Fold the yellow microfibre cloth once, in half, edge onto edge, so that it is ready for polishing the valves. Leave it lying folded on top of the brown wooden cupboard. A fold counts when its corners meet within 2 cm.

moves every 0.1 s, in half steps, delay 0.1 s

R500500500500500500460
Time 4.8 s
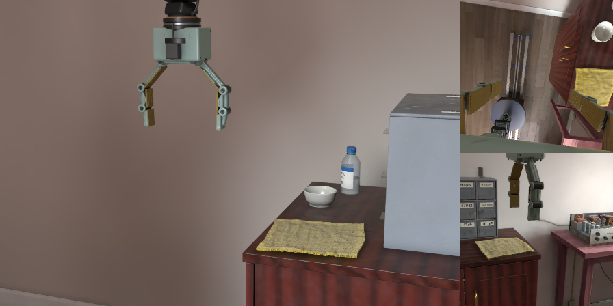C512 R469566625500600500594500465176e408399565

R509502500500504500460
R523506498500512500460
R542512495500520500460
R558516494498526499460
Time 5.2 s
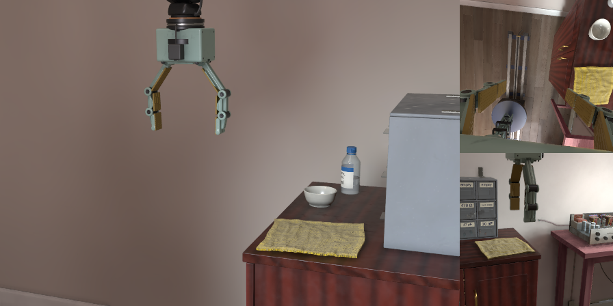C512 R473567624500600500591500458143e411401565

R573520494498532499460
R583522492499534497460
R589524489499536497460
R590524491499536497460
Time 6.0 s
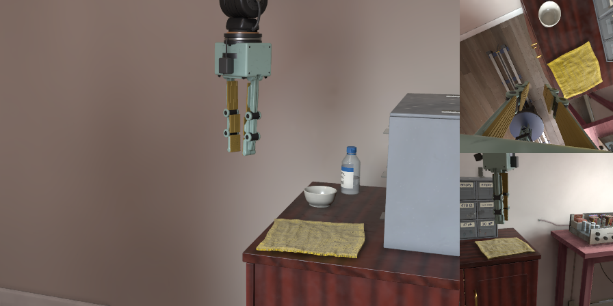C512 R508576621499600498559499419028e435419567

R588526490498536495500
R589530493498536495500
R587536492500536496500
R582542494500536496500
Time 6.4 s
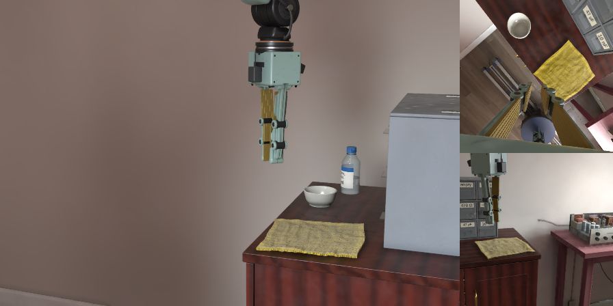C512 R527582619498600496536497407028e447431568

R577550492500536496500
R571558494498536495500
R562568494498536495500
R555574495501536494500
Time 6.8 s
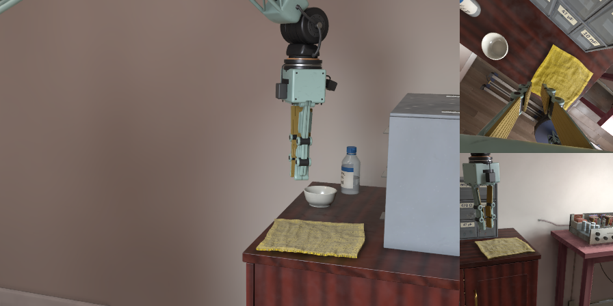C512 R540591618498600495513495401028e456442569

R546576495501534494500
R535572496500532496500
R522562499500526496500
R516548499500518496500
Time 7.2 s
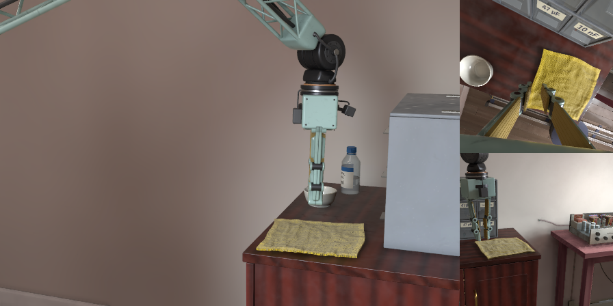C512 R549606617497600495489494401028e465457570

R509528500500510496500
hold
hold
hold
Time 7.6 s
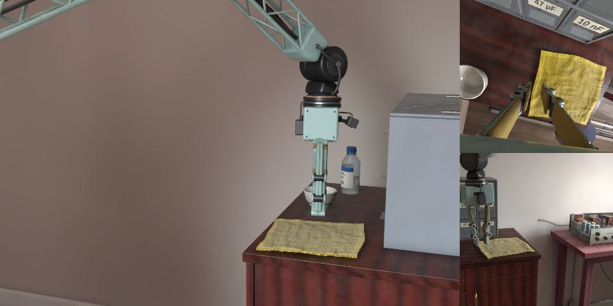C512 R550611617499600494482494402028e467462571

R500502500
R502504501500502500500
R505506503500504500500
R506508505500506500500
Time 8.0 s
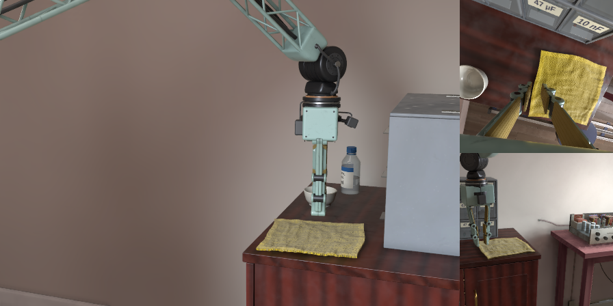C512 R551612617499600494481494402028e467462571

R506508505503506499500
R506510505
R505512503500504500500
R503512504
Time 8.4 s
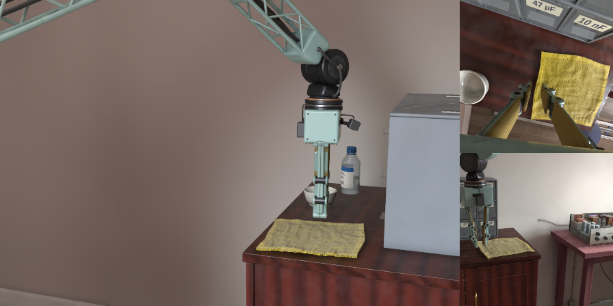C512 R552613618499600495478495403028e468464572

R502512501
R500510500
R500512500
R500512500
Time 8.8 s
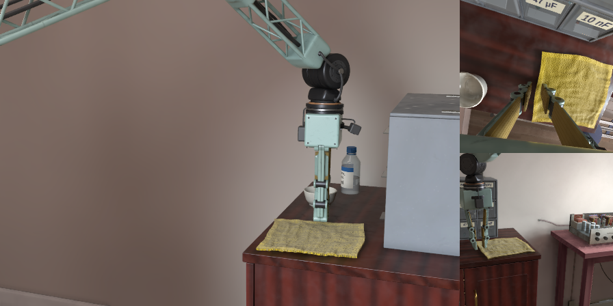C512 R552617618499600495477495403028e469467572

R500512500
R500512500
R500512500
R500512500
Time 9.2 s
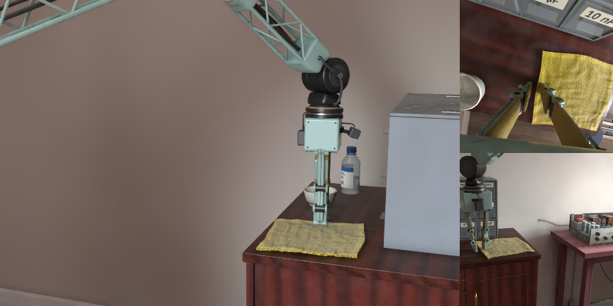C512 R552618618499600495477495403028e469468573

R500516500
R500500500
hold
hold
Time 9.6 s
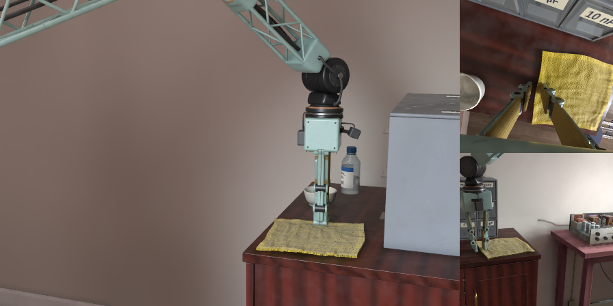C512 R552618618499600495477494403028e469468573

hold
hold
hold
R501504498501500498497
R499506497501500498491
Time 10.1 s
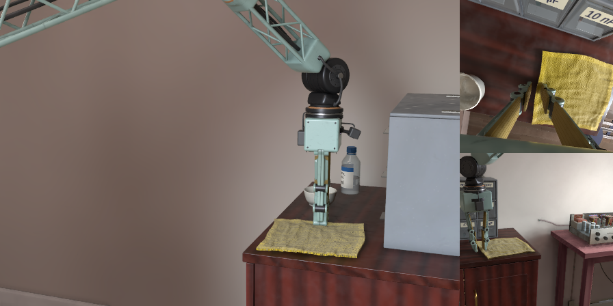C512 R552618618499600495477495403028e469467573

R498506495
R498506495502500501495
R497506492
R499506493500500500495
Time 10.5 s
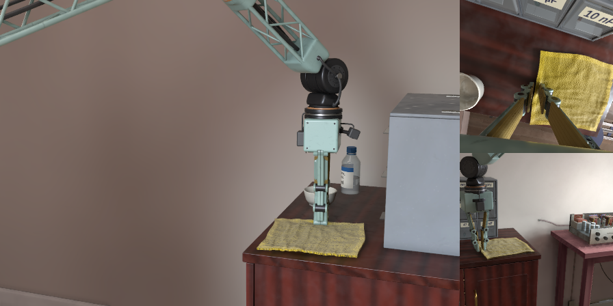C512 R552619617499600496477495403013e469467572

R497506492
R497506492500500500495
R497506492
R501508494
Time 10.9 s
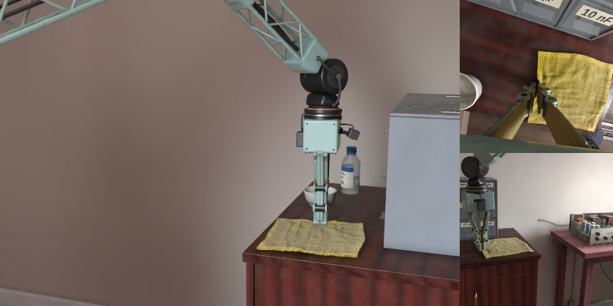C512 R552619616500600496477496403002e469465571

R500508496499500502500
hold
hold
hold
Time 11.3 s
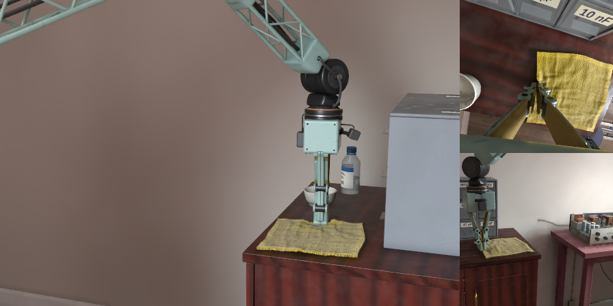C512 R552619615499600496477495403002e469466571

R498496495510500498500
R496484489522500495500
R494478484534502494500
R495478487540502494500
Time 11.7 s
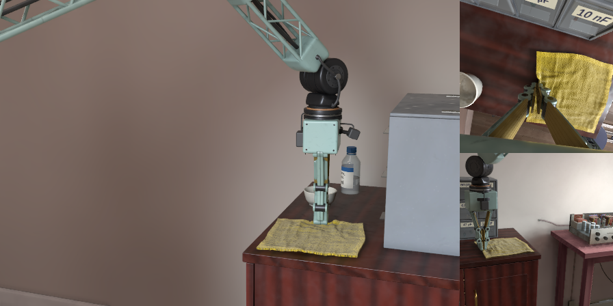C512 R551617614502600504477505403002e468457564

R496480485538500494500
R495480482536500495500
R495482478533500496500
R493482468531500495500
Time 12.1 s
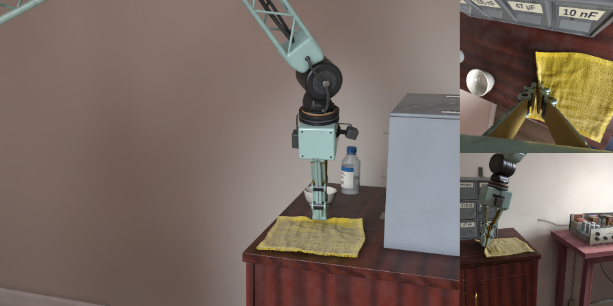C512 R550614612507596526477527406002e468449555

R491482463529500494500
R487486457527500495500
R488494450526500497500
R486496445526500497500
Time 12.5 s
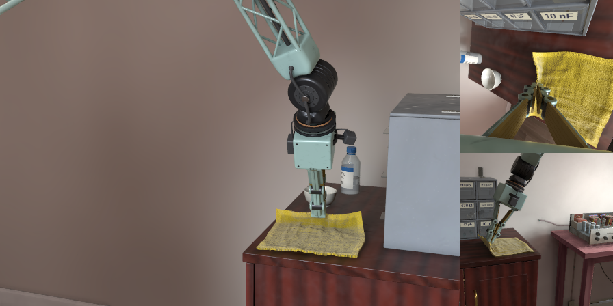C512 R548611604512589544479546414002e469443542

R485498438527500495500
R481500427524500496500
R476502418517500497500
R474500415509500500500
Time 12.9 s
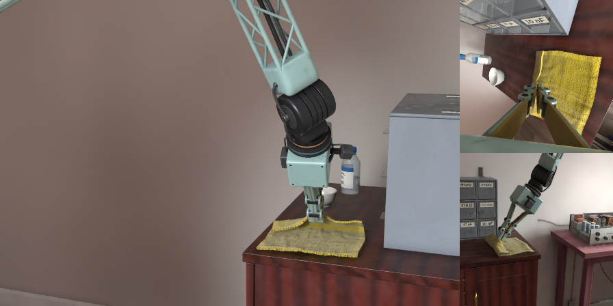C512 R545610592516579559480561423002e473442528

R474500415
R474502417
R478500424
R482500439
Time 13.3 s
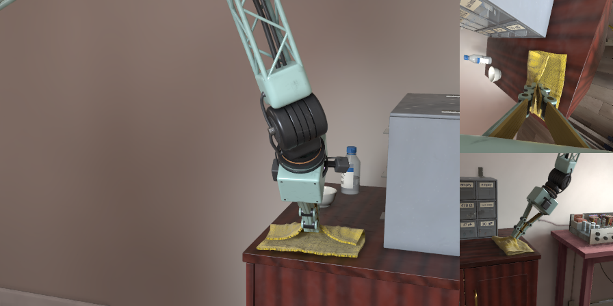C512 R539610572517576562481565426002e474439511

R486506454
R489518471
R494526480
R497530488
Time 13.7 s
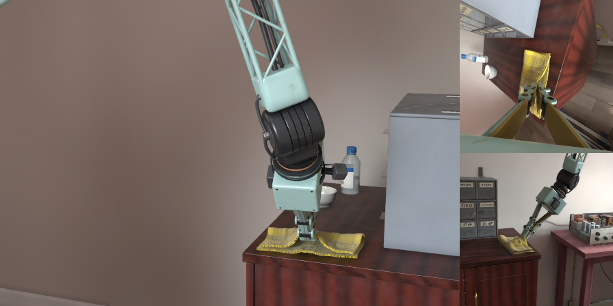C512 R537612563516577562481564426002e475440506

R497524492
R497516496500502500500
hold
hold
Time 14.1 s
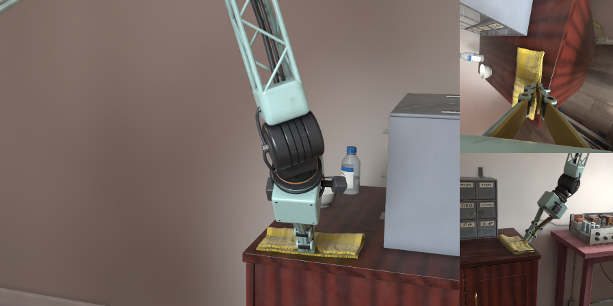C512 R536616561516577562480564426002e477443506

hold
hold
R501494503500500500510
R501490503
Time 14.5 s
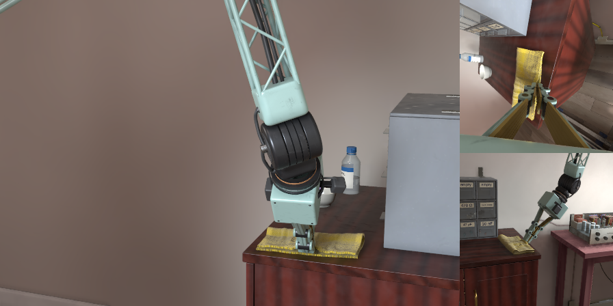C512 R536616561517577562480564426002e477443506

R499484497
R497482488500500500540
R496472480500500500540
R494462475500500500540
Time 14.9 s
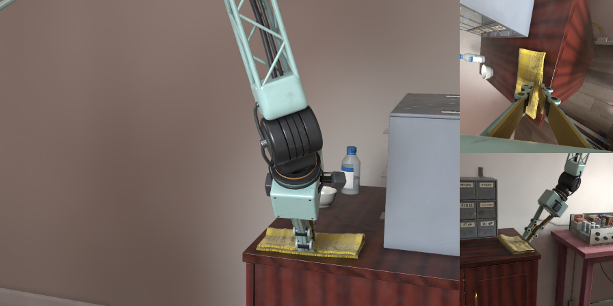C512 R536613560517577562480564426028e474439504

R492450470500498500536
R491440467
R491434467
R490434469
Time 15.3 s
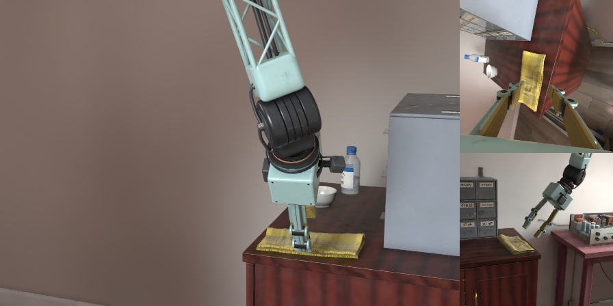C512 R535604555517577562481564426070e470432501

R493446472
R496462480
R497480492
hold
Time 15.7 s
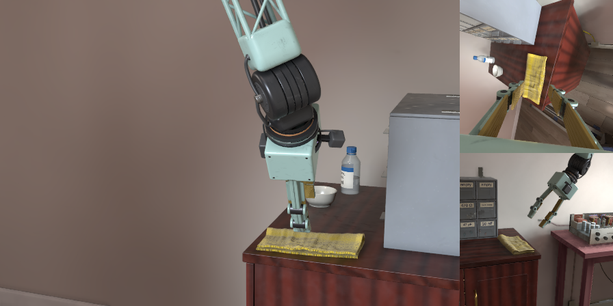C512 R533592549517577562481564426071e462423496

R500500500
hold
hold
hold
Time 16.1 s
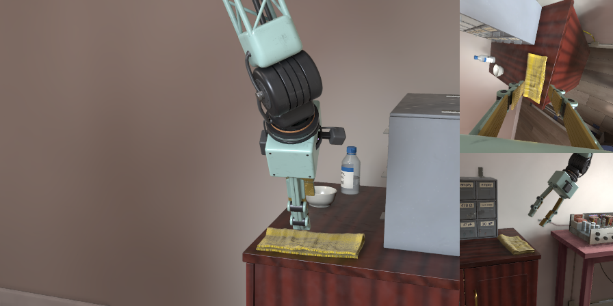C512 R533591549516577562481564426071e462423496

hold
hold
hold
hold
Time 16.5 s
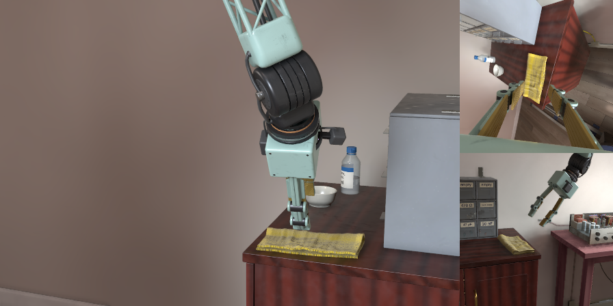C512 R533591549516577562481564426071e462423496

hold
hold
hold
hold
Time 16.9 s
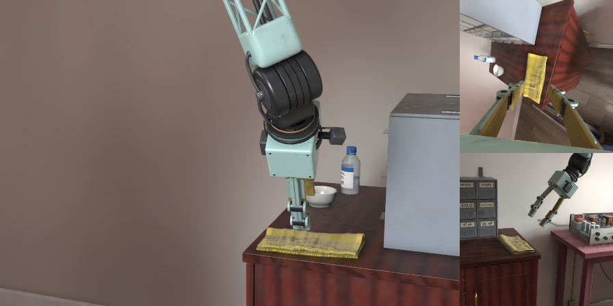C512 R533591549516577562481564426071e462423496

done
